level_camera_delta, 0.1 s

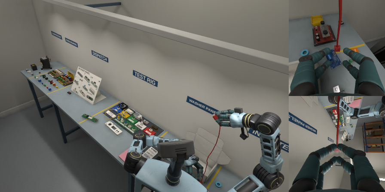R 396 568 673, -47 50 73, -84 0 -54, 0, tips 19 -7 131, 19 9 132, -19 5 130, -19 -5 130. L 401 1088 677, 38 61 -70, -87 -1 -49, 30, tips 19 23 131, 19 -23 131, -19 -23 131, -19 23 131. Base. Camera 1219, 3 57 82, 100 -5 0

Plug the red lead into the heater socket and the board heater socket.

R500500500t500526483i500461471m500466474r500534474 L502503497501499500497t500498499i500504499m500504499r500496499 B500500500
